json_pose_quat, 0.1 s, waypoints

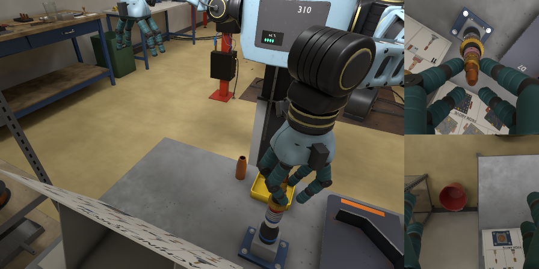R 365 -372 347, 0 0 -100, 0 100 0, 112, tips 19 -66 131, 19 66 131, -19 66 131, -19 -66 131. L 607 135 241, 0 0 -100, -58 82 0, 14, tips 19 15 131, 19 -15 131, -19 -15 131, -19 16 131. Base. Camera 914 136 554, -71 -39 -59, -48 88 0
{"right": {"position": [0.365, -0.372, 0.347], "rotation": [0.000, -0.001, -1.000, -0.001], "gripper": 0.112, "thumb": [0.019, -0.066, 0.131], "index": [0.019, 0.066, 0.131], "middle": [-0.019, 0.066, 0.131], "ring": [-0.019, -0.066, 0.131]}, "left": {"position": [0.607, 0.135, 0.241], "rotation": [0.001, 0.302, -0.953, 0.000], "gripper": 0.014, "thumb": [0.019, 0.015, 0.131], "index": [0.019, -0.015, 0.131], "middle": [-0.019, -0.015, 0.131], "ring": [-0.019, 0.016, 0.131]}, "base": [0.000, 0.000, 0.000]}

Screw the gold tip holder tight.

{"right": {"rotation": [0.000, -0.001, -1.000, 0.000]}, "left": {"position": [0.608, 0.133, 0.241], "rotation": [0.001, 0.252, -0.968, -0.001], "gripper": 0.000, "thumb": [0.019, 0.014, 0.131], "index": [0.019, -0.014, 0.131], "middle": [-0.019, -0.014, 0.131], "ring": [-0.019, 0.015, 0.131]}}
